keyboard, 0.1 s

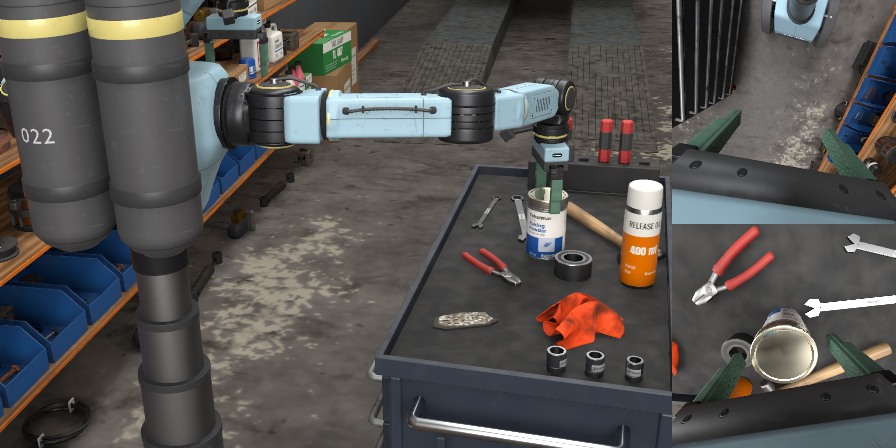R 400 679 1717, 0 100 -1, -2 1 100, 110. L -234 459 1986, 0 100 0, -97 0 24, 110. Camera 1709, -2 39 92, 100 4 0

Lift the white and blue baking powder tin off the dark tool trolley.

R> x40
